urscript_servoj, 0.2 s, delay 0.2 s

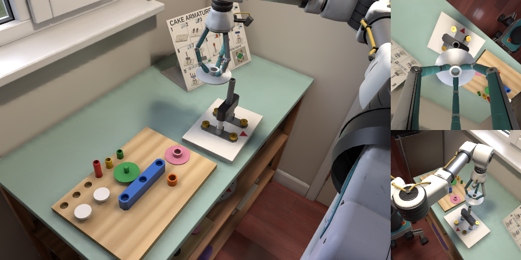R joints 99 74 -96 102 92 -91 -67, 521 -493 267, 0 0 -100, -9 100 0, 28, tips 0 -21 198, 17 10 199, -18 10 199. Torso joints 426. Base. Camera 86 277 830, 39 -62 -69, -81 -58 7
servoj([1.7253, 1.2964, -1.6785, 1.7835, 1.6045, -1.5947, -1.1757])
rq_move(214)
set_thumb([0.000, -0.021, 0.198])
set_index([0.017, 0.010, 0.199])
set_middle([-0.018, 0.010, 0.199])
set_torso([0.426])
set_base([0.000, 0.000, 0.0000])

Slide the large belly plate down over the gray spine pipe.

servoj([1.7525, 1.4211, -1.7110, 1.8654, 1.5931, -1.5926, -1.2178])
rq_move(235)
set_thumb([0.000, -0.013, 0.196])
set_index([0.006, 0.003, 0.195])
set_middle([-0.006, 0.004, 0.194])
set_base([0.000, 0.000, 0.0002])
